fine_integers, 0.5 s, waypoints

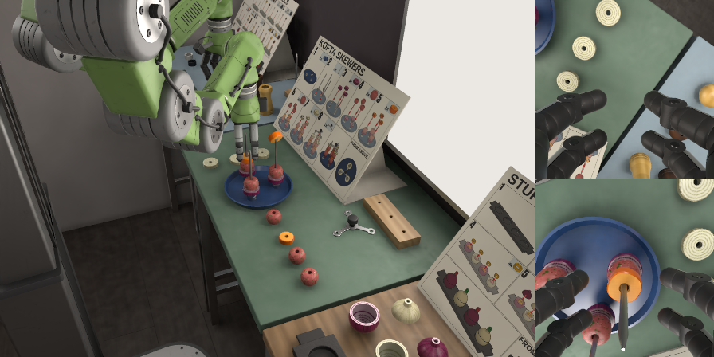R 401 197 106, 0 0 -100, 34 94 0, 55, tips 18 -36 147, 18 36 147, -18 36 146, -18 -36 147. L 413 381 199, 0 0 -100, -44 90 0, 28, tips 18 22 146, 18 -22 146, -18 -22 147, -18 22 146. Base. Camera 11 -794 795, 33 73 -59, 91 -42 -1
40079,19723,10613,5384,30918,-22,5521,1833,-3555,14663,1842,3566,14661,-1842,3577,14639,-1842,-3587,14660,41345,38051,19914,7060,-30611,-58,2842,1850,2221,14648,1842,-2221,14637,-1842,-2238,14675,-1842,2239,14643,0,0,0

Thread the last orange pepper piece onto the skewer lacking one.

40727,13201,17496,5384,30941,-72,5557,1814,-3532,14635,1842,3624,14665,-1842,3546,14617,-1842,-3638,14669,41252,36645,19903,6254,-30772,-28,2895,1854,2250,14656,1842,-2266,14648,-1842,-2218,14639,-1842,2294,14655,11,-13,-1
